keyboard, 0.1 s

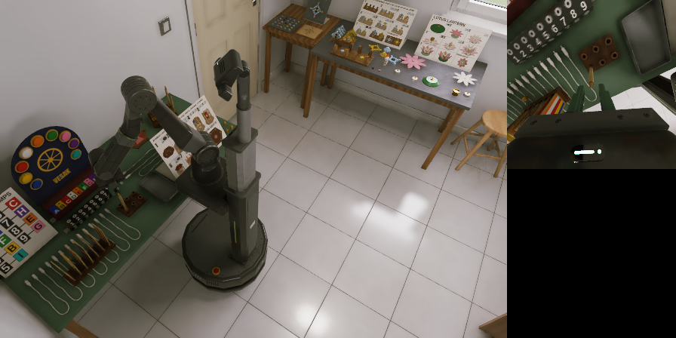R -614 1274 885, 0 100 0, 86 0 51, 27. Base. Camera 1469, 1 78 62, 100 -1 0

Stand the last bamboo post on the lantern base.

> d1 f11
